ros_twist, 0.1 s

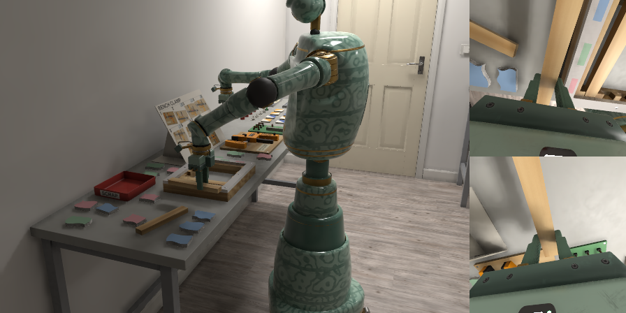R 414 -604 100, 0 -3 -100, -37 -93 3, 29. L 463 329 76, 0 0 -100, -41 -91 0, 29. Base. Camera 303 1821 708, 3 -94 -33, -100 -2 -1

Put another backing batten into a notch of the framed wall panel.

right_twist: {linear: {x: -0.205, y: 0.154, z: 0.060}, angular: {x: 0.00, y: 0.00, z: 0.00}}
right_gripper: {position: 0.019}
left_twist: {linear: {x: 0.043, y: -0.106, z: 0.049}, angular: {x: 0.00, y: -0.01, z: 0.05}}
left_gripper: {position: 0.000}
cmd_vel: {linear: {x: 0.000, y: 0.000}, angular: {z: 0.00}}
